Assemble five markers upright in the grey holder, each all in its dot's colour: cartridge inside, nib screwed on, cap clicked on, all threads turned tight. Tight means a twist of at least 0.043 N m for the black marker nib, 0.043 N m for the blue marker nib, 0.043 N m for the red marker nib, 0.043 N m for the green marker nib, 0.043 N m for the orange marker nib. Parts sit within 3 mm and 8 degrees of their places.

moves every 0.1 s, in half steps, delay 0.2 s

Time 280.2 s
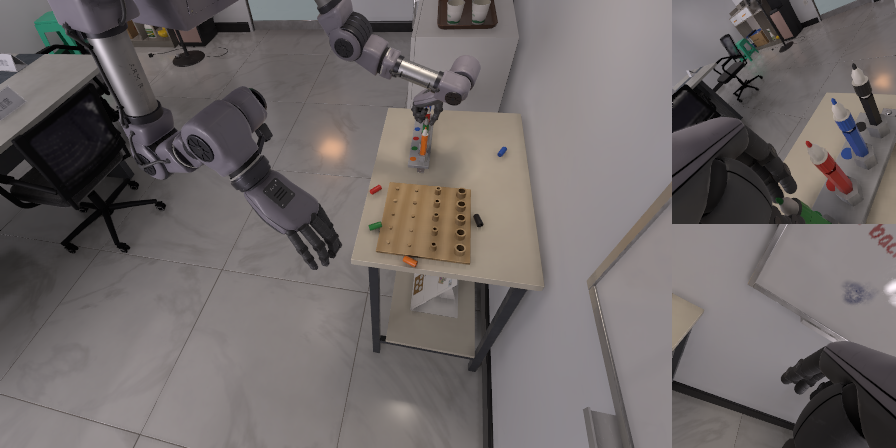C550 R473622345500600500587500451096t515488623i526605624m505606625r484606622l460602603e395612399 L555678502500600500573500432019t515470625i522436625m505436625r489460566l473463559e498604494

L500500500500504500500t500493500i500505500m500505500
L499500498500506500500t500494500m500505500
L499500498500506500500t500494500i500505500m500505500
L500500500500506500500t500499499i500505500m500505500
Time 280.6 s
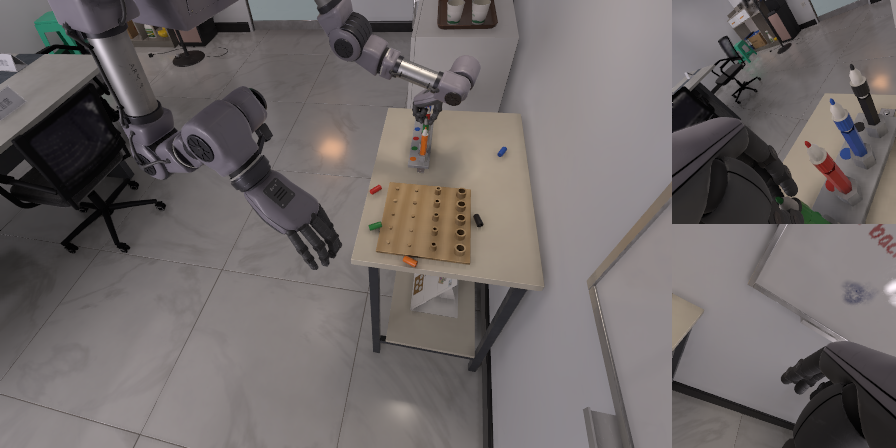C550 R473622345500600500587500451096t515488623i526605624m505606625r484606622l460602603e395612399 L555678502500600500572500430009t515464625i522440625m505440625r489460566l473463559e497604494

L500500500500508500500i500504500m500500499
L500502500500524500500t501491497i500502499m500503498
L499502498500548500500t502483495i500504498m500505497r500500497l500500498
L499502498500578500500t502481494i500505497m500507497
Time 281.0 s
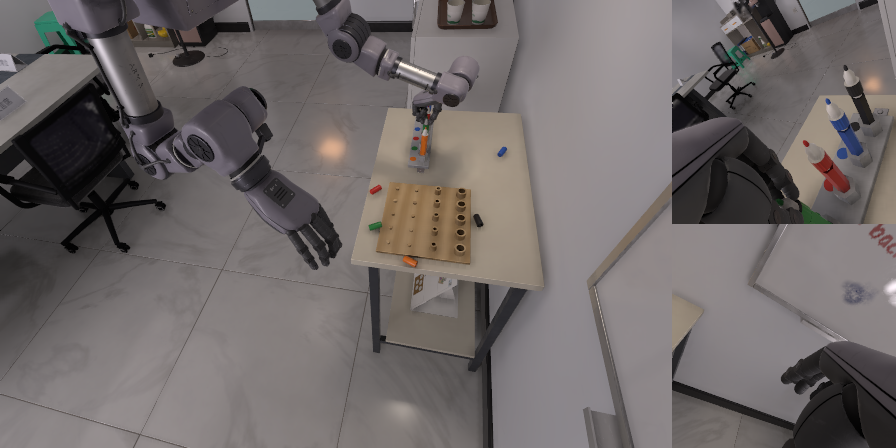C550 R474622345500600500587500451096t515488623i526605624m505606625r484606622l460602603e395612399 L555678502500600500568500426008t515465625i521443626m505442625r489460566l473463559e496605493

L497502499500604500500t501485495r500500497l500500497
L496500500500618500500t501484495i499508497m500508497r500500497
L496500500500622500500t501483493i499509497m500509496r500500497l500500498
L498502501500622500500t501482493l500500498
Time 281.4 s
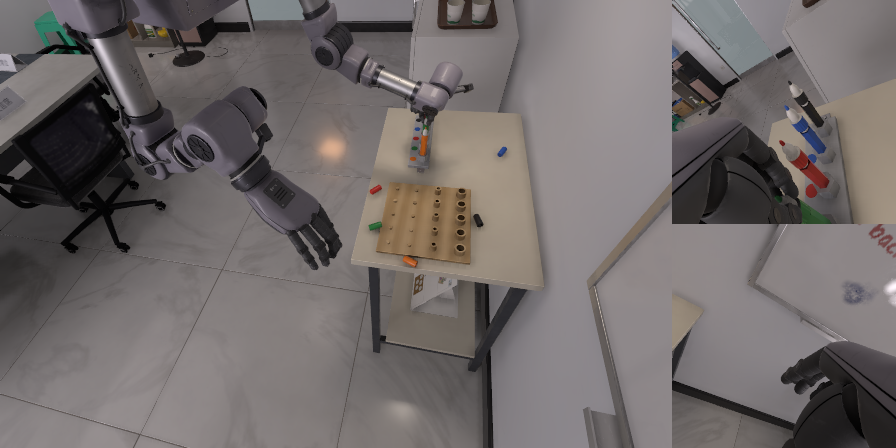C550 R474622345500600500587500451096t515488623i526605624m505606625r484606622l460602603e396612399 L555678501500600500513500401005t516462624i521442625m505442625r489460563l473462557e485609494

L498502501499624498500r500499497l500500498
L496500501499622498500l500500498
L496500501497620499500
L496502501497624499500r500499498l500499498
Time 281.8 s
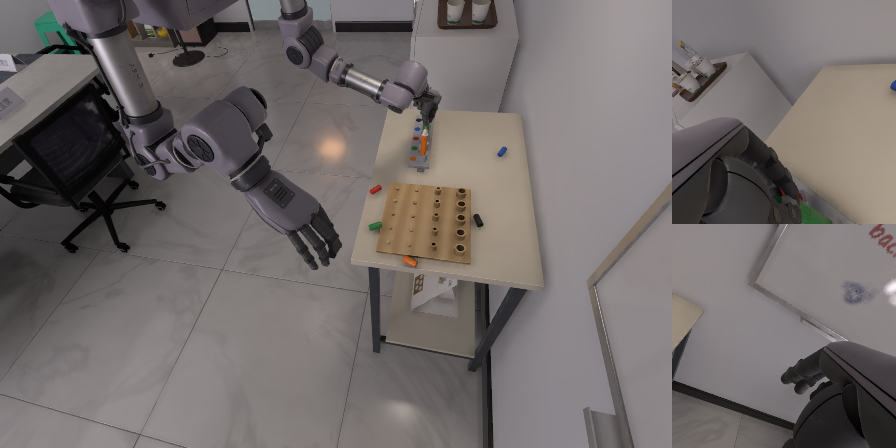C550 R473622345500600500587500451096t515488623i526605624m505606625r484606622l460602603e395612399 L554678501499600501425500434004t515461624i521442625m505442625r488459559l473463554e460612510

L497502503497622499500
L497502503497614499500
L499500503498604501500r500499499l500499499
L499500503498600501500
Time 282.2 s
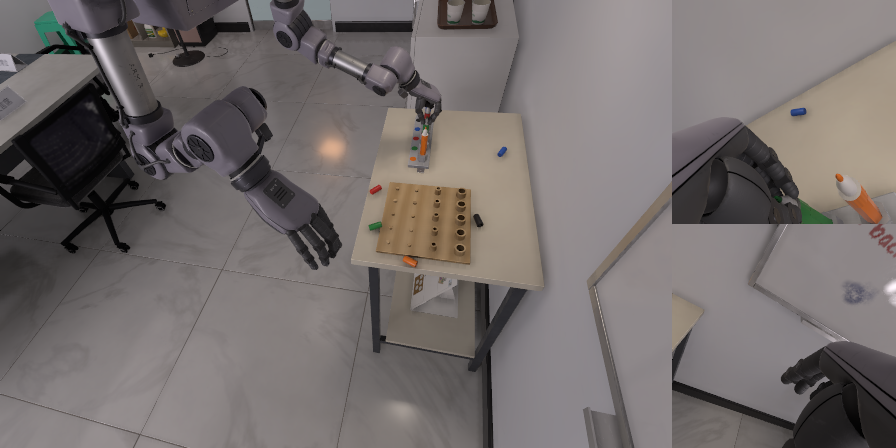C550 R473622345500600500587500451096t515488623i526605624m505606625r484606622l460602603e395612399 L554678501500600501401499514004t515461624i521442625m505442625r488458557l473462552e457606530

L499502503498598501500
L500502504496598501500
L501502502497600503500l500499499
L501500502499602503500
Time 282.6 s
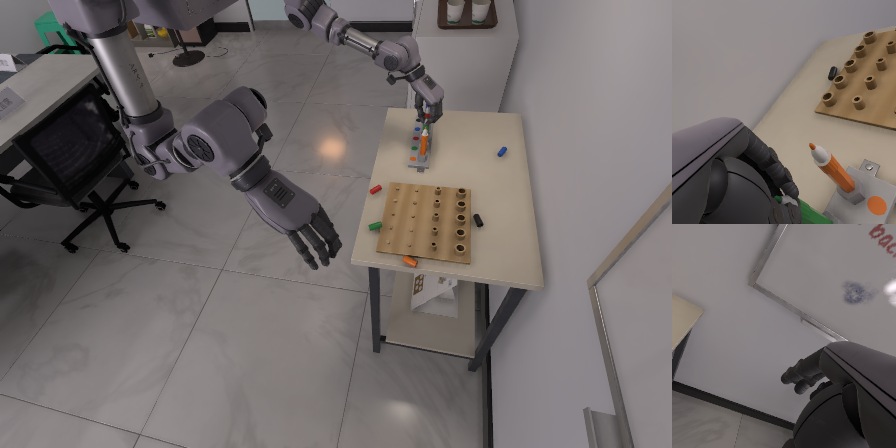C550 R473622345500600500587500451096t515488623i526605624m505606625r484606622l460602603e395612399 L554678502500600501435499576004t515461624i521442625m505442625r488457556l472461552e468598543

L501500502499608503500
L503500501499618503500
L503500501497620503500
L500500500499622503500t497484494i499511496
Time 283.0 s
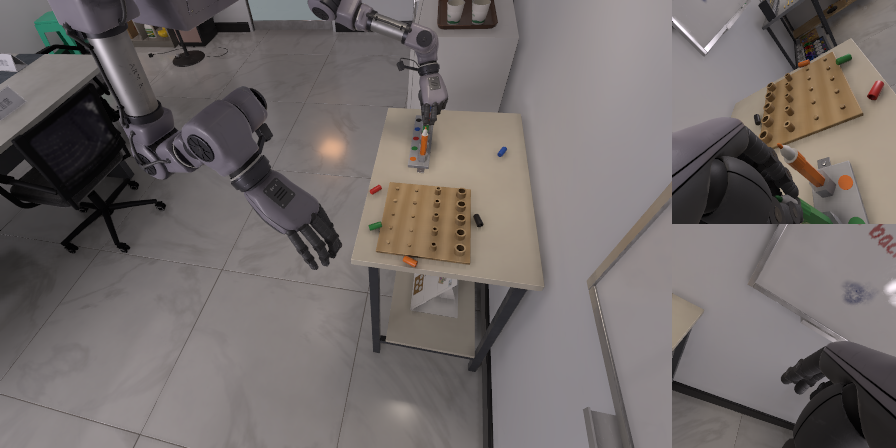C550 R474622345500600500587500451096t515488623i526605624m505606625r484606622l460602603e396612399 L554678502501600501507499600003t518460624i521441625m505443625r488457556l472460551e486597539

L500500500500624504500t494485494
L497498499501624504500t491487495i499513495m500505498
L497498499501616504500
L497498499503600503500t488488495i499514495m500501499
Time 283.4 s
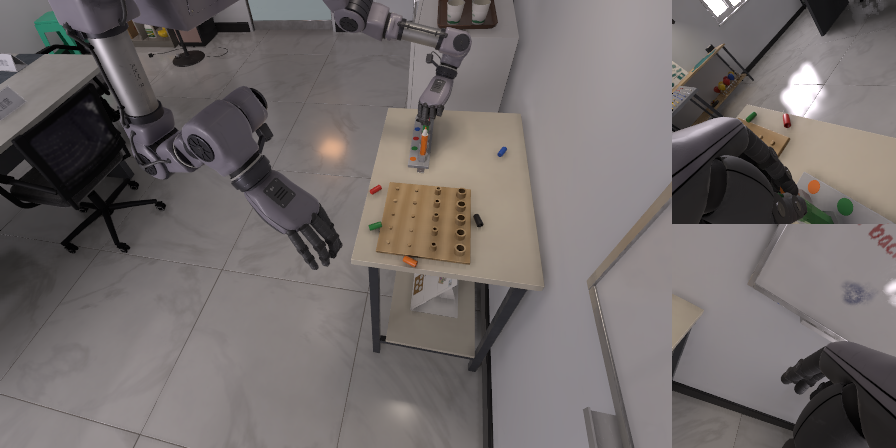C550 R474622345500600499587500451096t515488623i526605624m505606625r484606622l460602603e396612399 L555679502501600499573500568000t523458624i522440626m505447624r488457556l472460551e500598523

L496496501503572503500
L496496501501538502500
Lt486488495m500496501
hold
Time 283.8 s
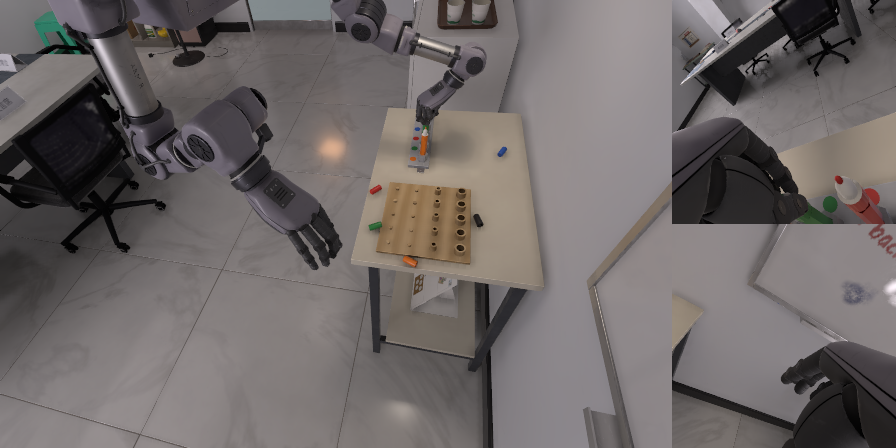C550 R474622345500600500587500451096t515488623i526605624m505606625r484606622l460602603e396612399 L555679502501600499599500512000t523458624i522440626m505451623r488457556l472460551e508598503

hold
Lt493493497i499509497m500498500
L497498503501498502500t500499500i500501500m500499500
L497498503501496502500t500501500i500499500
L497496503501496502500
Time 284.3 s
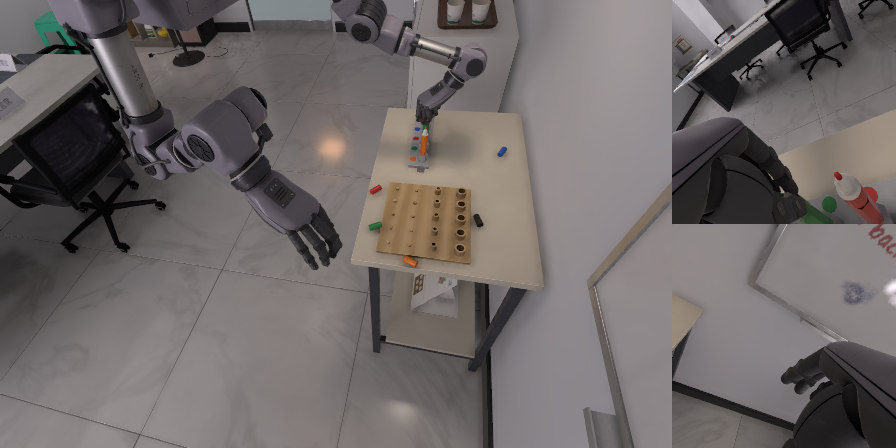C550 R474622345500600500587500451096t515488623i526605624m505606625r484606622l460602603e396612399 L555679502500600500599500512000t523458624i522439626m505450623r488457556l472460551e508598503

L497498503500494500500t499501499i500500499m500498500
L498498501500486500500i500500499m500498500
L498492501500466500500t499504499i500497499m500494500
L499486503500442500500t495510500i501494499m500486502r500502504l500502504
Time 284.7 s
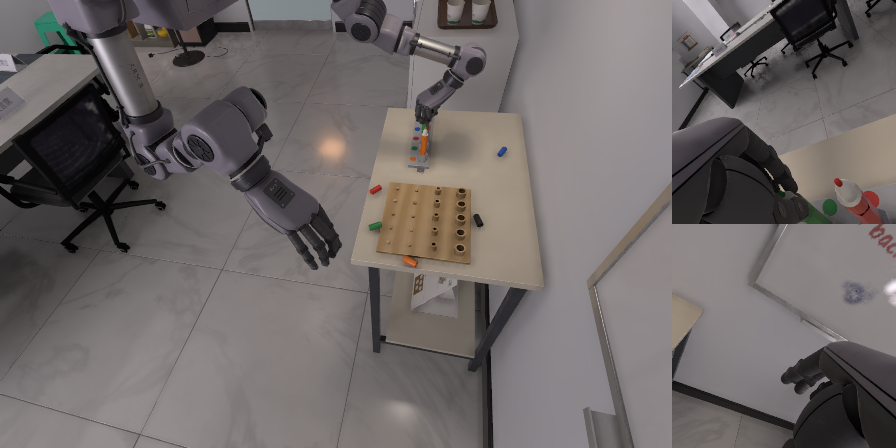C550 R473622345500600500587500451096t515488623i526605624m505606625r484606622l460602603e395612399 L555678502500600500599500516002t524460624i522437626m505450622r488457556l472460551e508598504

L500474504500414500500t493511501m500485503r500502506l501502505
L499464503500392500500t494507501i500498500r500503507l501502507
L497460503500380500500i500502500m500497501r500501506
L497468503498378501500t498500500i500504500m500501500l500500503
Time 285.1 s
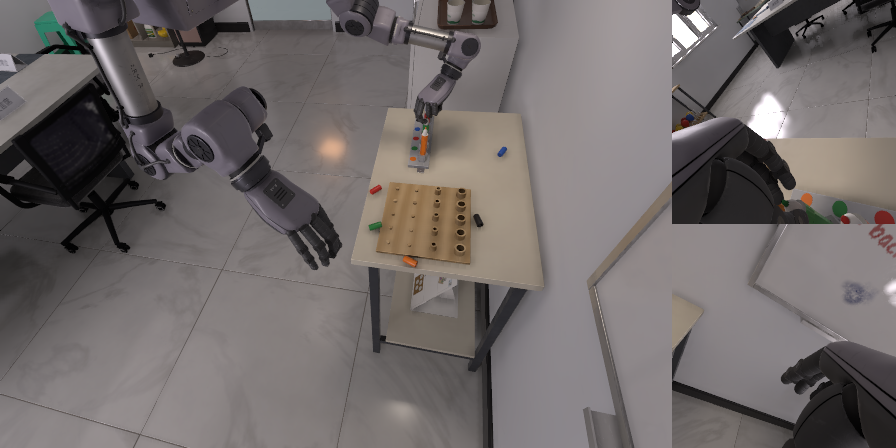C550 R474622345500600500587500451096t515488623i526605624m505606625r484606622l460602603e395612399 L555674502501600501573499568022t517470624i522432625m505435625r489460562l473462556e501598522

L498480505496376500500m500502500l500500502
L500490511497376499500r500500501
L502496516497386499500
L505498517497392497500
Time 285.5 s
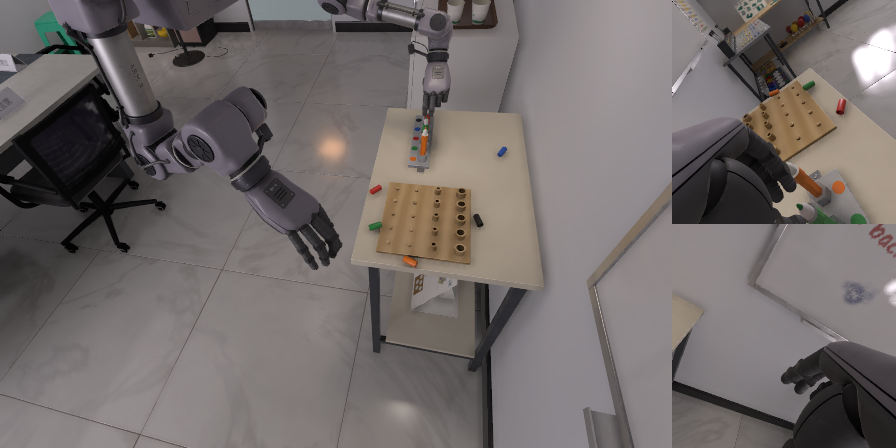C550 R473622346500600500587500451096t515488623i526605624m505606625r484606622l460602603e395612399 L554669504499600502495498600020t516471624i522435625m505436625r489460565l473462559e484591548

L505498519497398497500
L504496520499402496500
L505496519499404498500
L505496519501402497500
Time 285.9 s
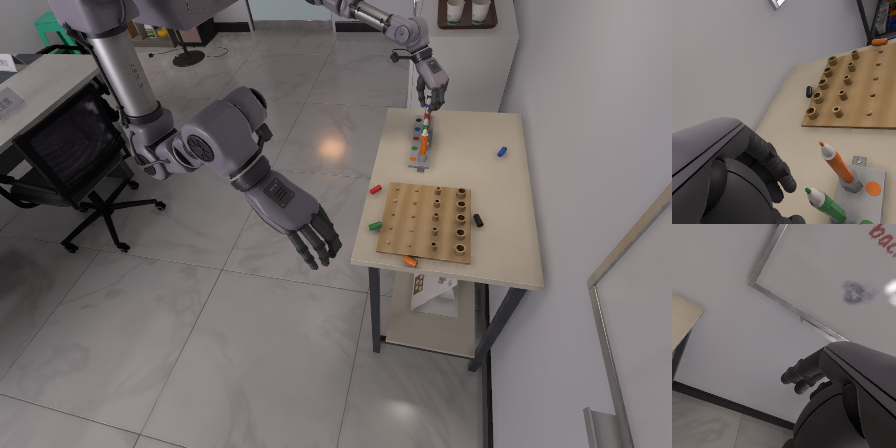C550 R473622345500600500587500451096t515488623i526605624m505606625r484606622l460602603e395612399 L555669508499600500436499576020t515471624i522435625m505436625r489460566l473462559e473589554

L507498519501400497500
L507498519501392497500
L508498520501384497500
L508498516503380497500
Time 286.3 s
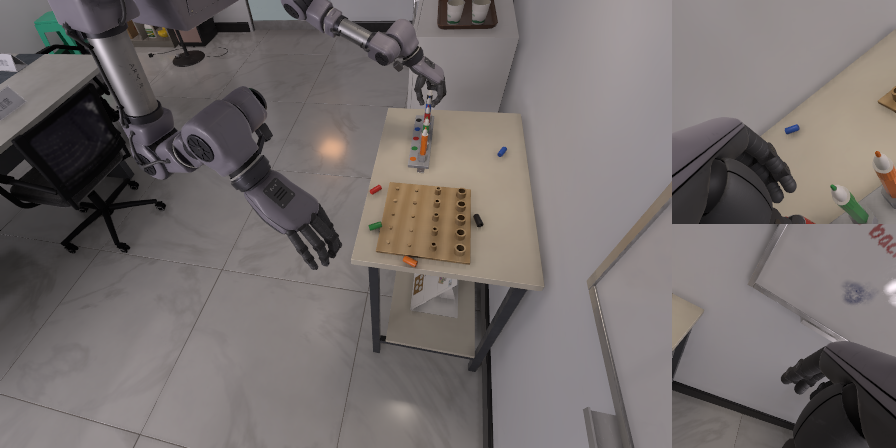C550 R473622345500600500587500451096t515488623i526605624m505606625r484606622l460602603e395612399 L556668512499600500401499516020t515471624i522435625m505436625r489460566l473462559e461596548

L506498510504378499500
L506502504502376499500
L504508500502378499500
L503516501503374501500
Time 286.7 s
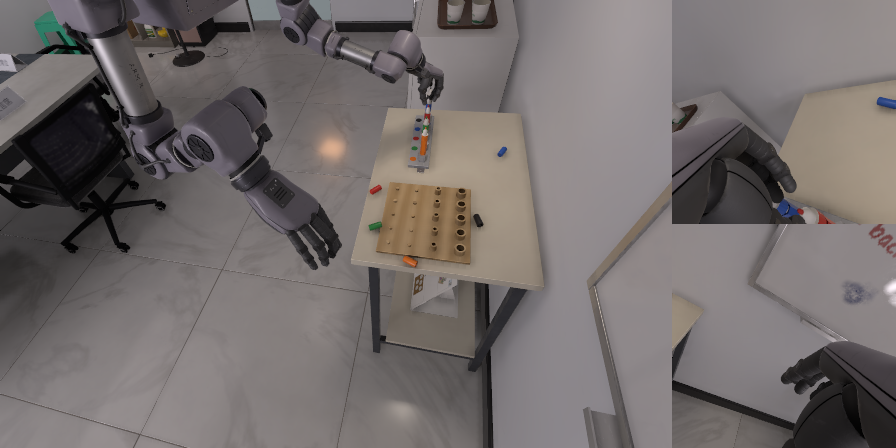C550 R473622345500600500587500451096t515488623i526605624m505606625r484606622l460602603e396612399 L558668515500600499423499436020t515471624i522435625m505436625r489460566l473462559e461606530

L502526499503378501500
L502532499503378501500
L502532499503378501500
L503524501501388502500
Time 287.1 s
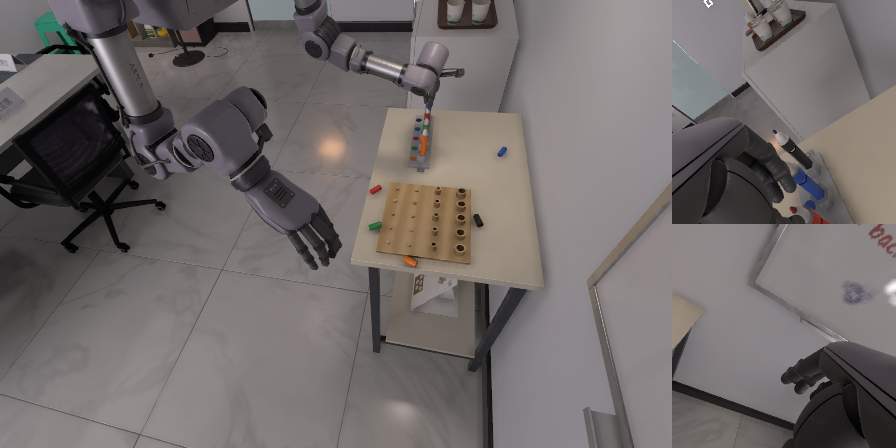C550 R473622345500600500587500451096t515488623i526605624m505606625r484606622l460602603e396612399 L558673515501600499512499401020t515471624i522435625m505436625r489460566l473462559e482609507

L501514504501404502500
L501506502501434504500
L500500500501470502500
hold
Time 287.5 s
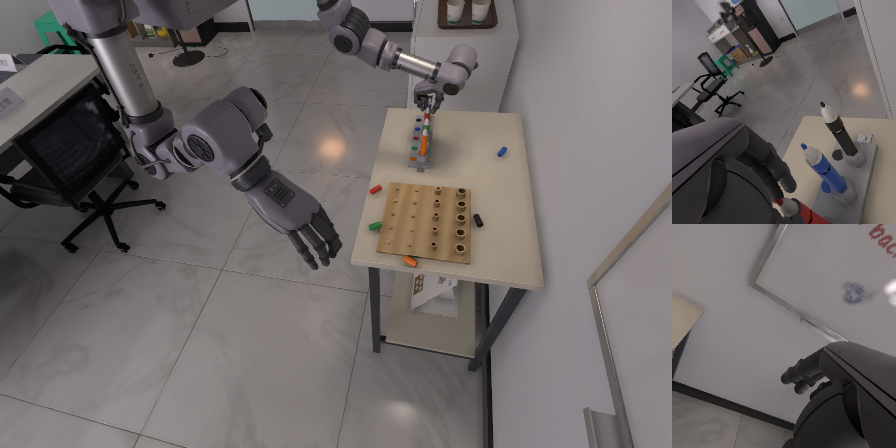C550 R474622345500600500587500451096t515488623i526605624m505606625r484606622l460602603e395612399 L558677516501600500568500427020t515471624i522435625m505436625r489460566l473462559e497604503

hold
Lt500501500i500499500
L499500498500502500500t500497500i500502500m500504500
L497500499500504500500t500496500i500503500m500505500
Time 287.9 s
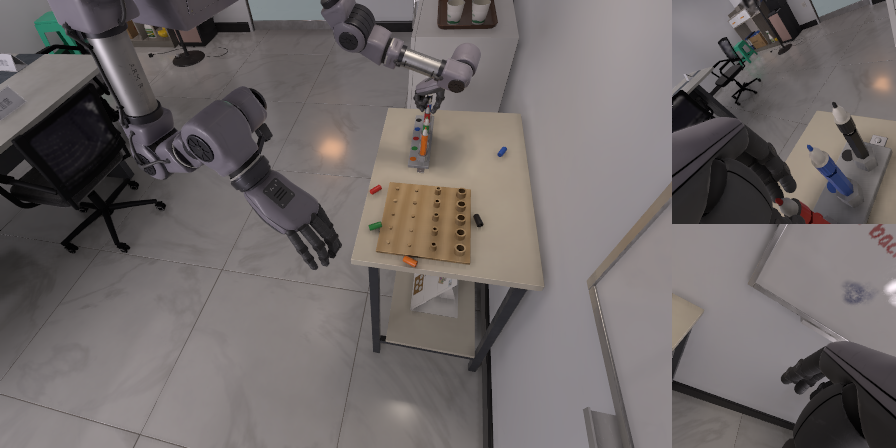C550 R473622345500600500587500451096t515488623i526605624m505606625r484606622l460602603e395612399 L558677515500600500573500432020t515471624i522435625m505436625r489460566l473462559e500602502

L497502499500506500500m500505500
L500500500500506500500t500496500i500504500m500505500
L502500499500508500500t500497500i500504500m500505500
L500500500500512500500t500497500m500505500
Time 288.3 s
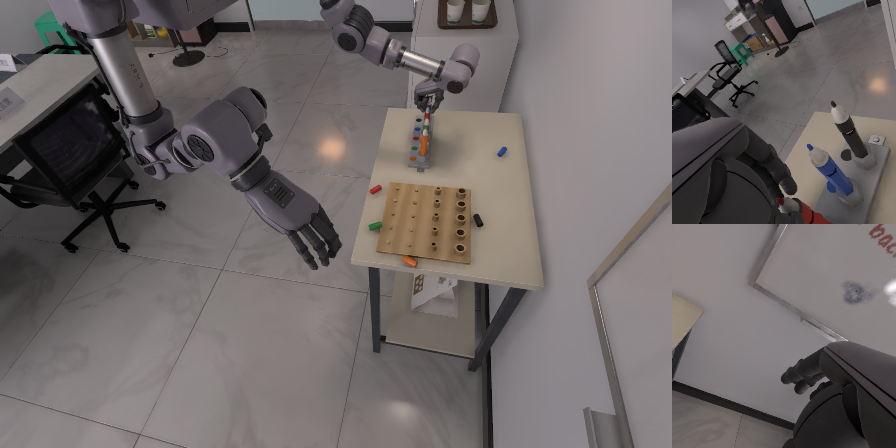C550 R473622345500600500587500451096t515488623i526605624m505606625r484606622l460602603e395612399 L558677515500600500571500429012t515467624i522438625m505441625r489460566l473462559e499603502

L499500498500532500500t499501500i500504500m500501500
L497502499500556500500i500504500
L497502499500586500500i500504500
L497502499500608500500t500496499i500500499m500502499
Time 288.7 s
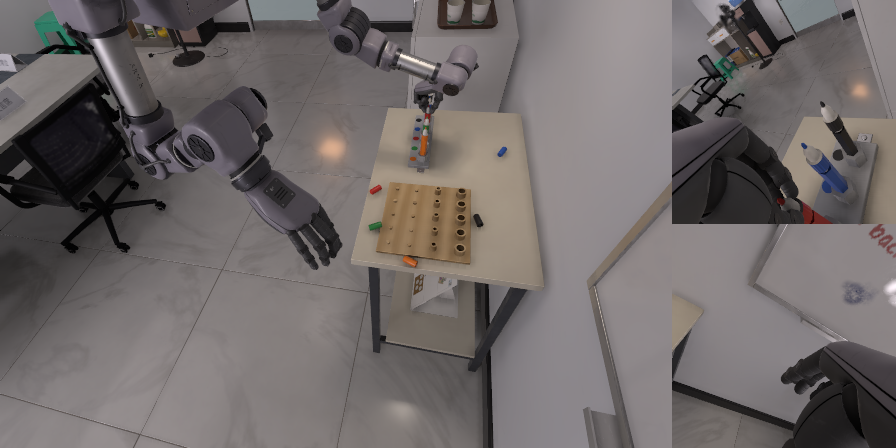C550 R474622345500600500587500451096t515488623i526605624m505606625r484606622l460602603e396612399 L558677515500600500553500415009t515467624i521443625m505444626r489460566l473462559e494605502

L497502499500620500500t501490498i500502499m500504499r500500499l500500499
L497502499500620500500t502485495i500504498m500506497r500500497l500500497
L498500501499620498500t501486495i499506498m500507497
L498502501499624498500t501487496i499508497r500500497
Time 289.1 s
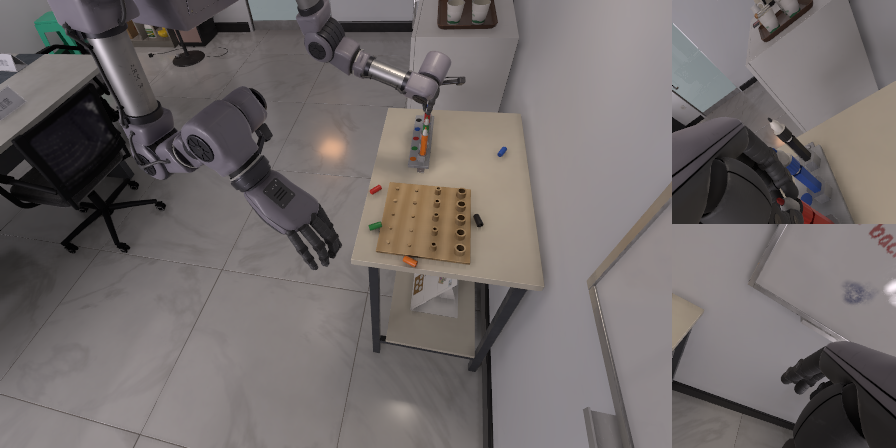C550 R473622345500600500587500451096t515488623i526605624m505606625r484606622l460602603e395612399 L558677515499600500475500403006t516464624i521442625m505445625r489460565l473462558e474610510

L498500501497624499500r500500497l500500498
L498500501497624499500l500500498
L496500501497618499500r500500497l500500498
L498500501497614499500r500499497l500500498
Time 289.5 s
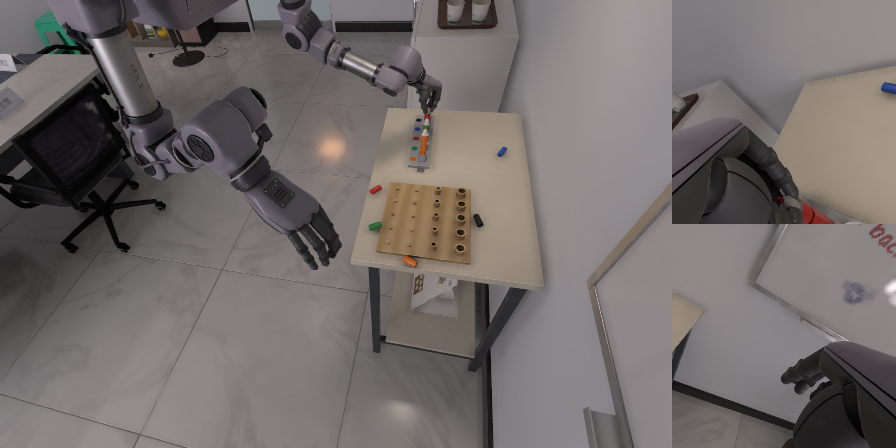C550 R473622345500600500587500451096t515488623i526605624m505606625r484606622l460602603e395612399 L557677515499600501414499449005t516464624i521443625m505446625r489460561l473462556e462608524

L499500503497608499500
L499500503497594499500t500488496r500499498l500499498
L499500503496588501500
L501502502497586503500r500499498l500499498
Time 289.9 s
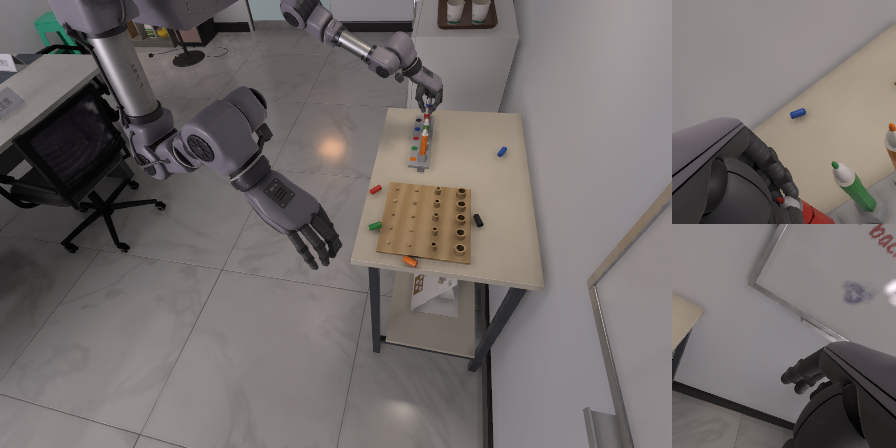C550 R473622345500600500587500451096t515488623i526605624m505606625r484606622l460602603e395612399 L557677515500600501406500533005t516464624i521443625m505446625r488459558l473462553e463597545

L501502504499584503500
L499502503499584503500
L498500501499592503500m500505498r500499499l500499499
L501500502497600503500
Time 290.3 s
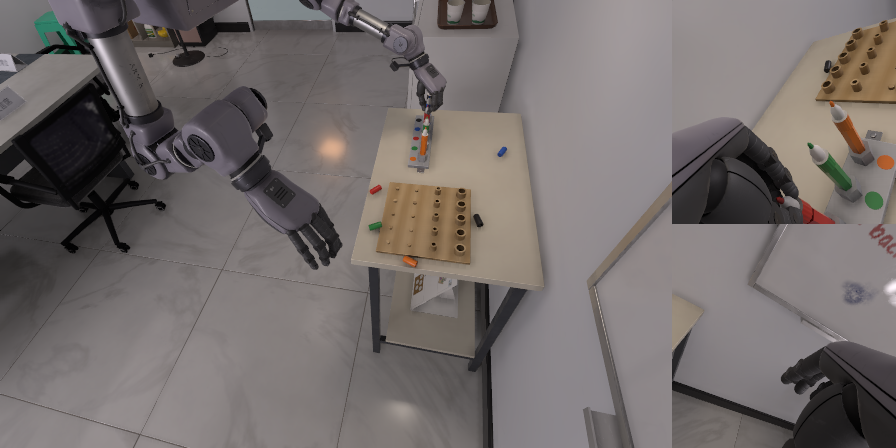C550 R474622345500600500587500451096t515488623i526605624m505606625r484606622l460602603e395612399 L557677516500600502435499576005t516464624i521443625m505446625r488458556l473461552e472591552

L501500502497610503500
L501500502497618503500
L502500499499622503500
L502500499499622503500
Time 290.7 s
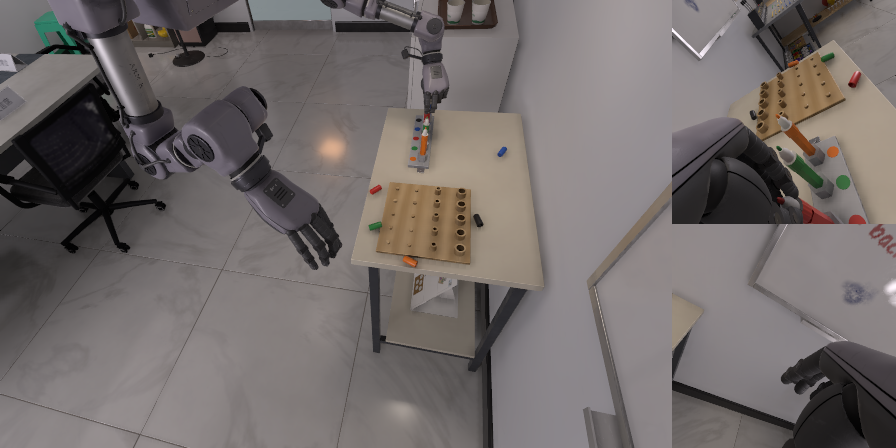C550 R474622345500600500587500451096t515488623i526605624m505606625r484606622l460602603e396612399 L557677516501600501515499599005t516464624i521443625m505446625r488457555l472460551e493592543

L501500497501622504500
L499500498501620504500
L499500496501606504500
L499500498503590503500
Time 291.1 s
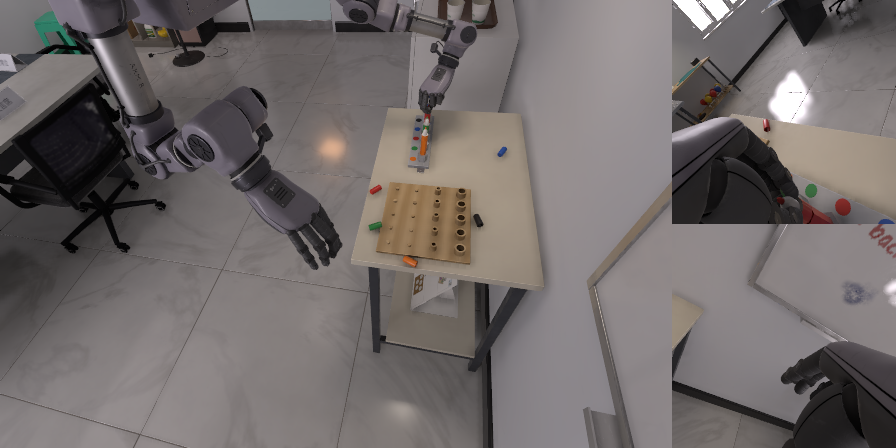C550 R474622345500600499587500451096t515488623i526605624m505606625r484606622l460602603e396612399 L558677516501600499585499552005t516464624i521443625m505446625r488457555l472460551e510593519

L499498498503556503500
L499498498503524503500
Lt500489497m500504499l500499500
L501500502t500492497i500506498m500503499
